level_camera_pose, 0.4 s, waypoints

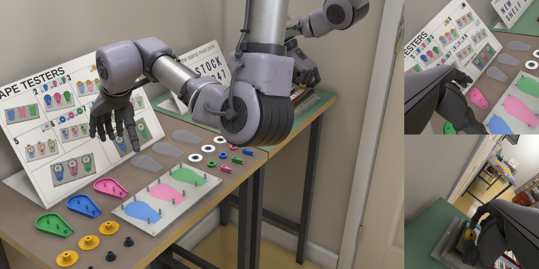R 321 663 1411, -2 100 1, 79 2 -62, 11, tips 16 28 107, 22 63 110, 5 45 63, -12 43 56, -28 40 51. L -185 541 891, 13 98 -14, 54 -19 -82, 96, tips 15 12 123, 26 -105 124, 5 -106 125, -16 -106 122, -40 -102 103. Base. Camera 708, -1 51 86, 100 2 0
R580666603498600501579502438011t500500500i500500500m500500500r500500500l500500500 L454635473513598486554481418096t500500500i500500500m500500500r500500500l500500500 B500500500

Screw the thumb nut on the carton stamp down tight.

R581666602492600499599507486014t500498500i500502500m500499501
